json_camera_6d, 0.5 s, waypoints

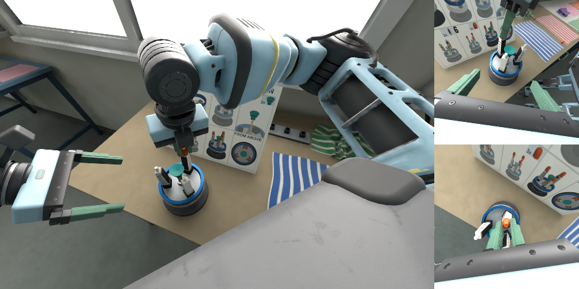R -85 13 374, -9 54 84, 91 -30 29, 17. L -218 80 313, 72 15 68, 41 70 -59, 108. Base. Head -25 50. Camera 1280, 0 -64 -77
{"right": {"position": [-0.085, 0.013, 0.374], "rotation": [-0.409, -0.787, 0.463, 0.908, -0.302, 0.290], "gripper": 0.017}, "left": {"position": [-0.218, 0.080, 0.313], "rotation": [0.567, -0.696, -0.441, 0.405, 0.702, -0.586], "gripper": 0.108}, "base": [0.000, 0.000, 0.000], "head": [-0.435, 0.874]}

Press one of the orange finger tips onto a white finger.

{"right": {"position": [-0.085, 0.008, 0.369], "rotation": [-0.409, -0.785, 0.465, 0.908, -0.301, 0.291], "gripper": 0.011}, "left": {"position": [-0.218, 0.080, 0.312], "rotation": [0.567, -0.695, -0.441, 0.405, 0.702, -0.586], "gripper": 0.108}, "base": [0.000, 0.000, 0.000], "head": [-0.433, 0.875]}
